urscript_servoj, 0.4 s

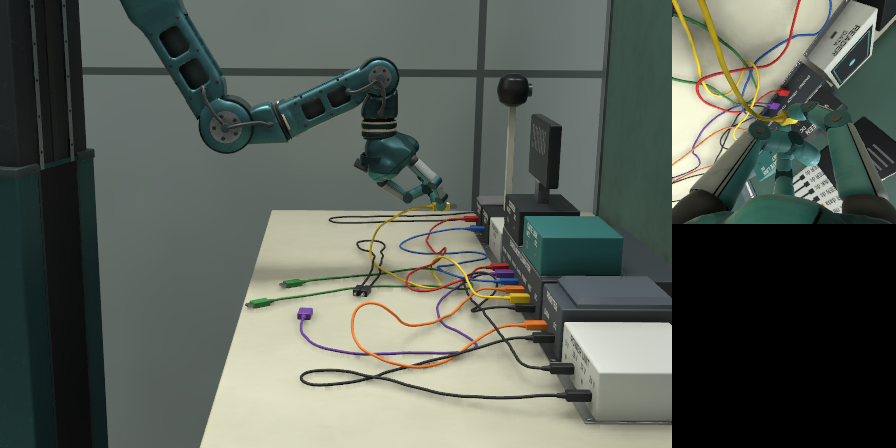R joints -20 22 93 -1 -114 -7, 560 181 131, 60 27 -75, 67 35 66, 23, tips 0 29 107, 13 7 151, -13 8 151. Torso joints 790. Base. Camera 907 -1414 480, -30 92 -23, 95 31 1
servoj([-0.3508, 0.3881, 1.6218, -0.0236, -1.9851, -0.1160])
rq_move(215)
set_thumb([0.000, 0.029, 0.107])
set_index([0.013, 0.007, 0.151])
set_middle([-0.013, 0.008, 0.151])
set_torso([0.790])
set_base([0.000, 0.000, 0.0000])

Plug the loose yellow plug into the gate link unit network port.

servoj([-0.1559, 0.5225, 1.4401, -0.0318, -1.9277, -0.1676])
rq_move(240)
set_thumb([0.000, 0.029, 0.106])
set_index([-0.002, -0.001, 0.143])
set_middle([0.001, -0.001, 0.143])
